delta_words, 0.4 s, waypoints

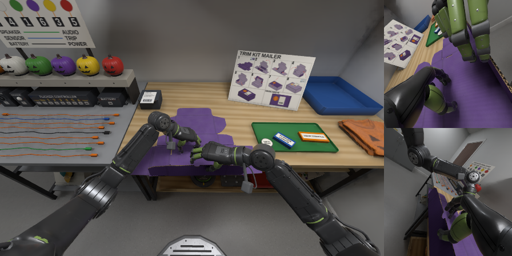R 34 496 289, -41 90 16, -84 -44 31, 52, tips 18 13 124, 24 79 126, 6 79 125, -10 40 66, -22 39 60. L -15 557 401, -1 100 0, -95 -1 -31, 51, tips 15 -14 124, 23 -81 125, 7 -79 125, -10 -40 66, -21 -39 59. Base. Head 0 46. Camera 574, 0 72 70, 100 0 0

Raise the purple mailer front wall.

R right 3 down 14 away 35 tipnear 2 ccw 5 tipright 6 close 7t493507499i500500500m500499500r500500500l500500500 L left 2 down 14 near 2 tipnear 1 tipleft 2 open 7t500500500i500492501m500495502r500500500l500500500 B500500500 E500500
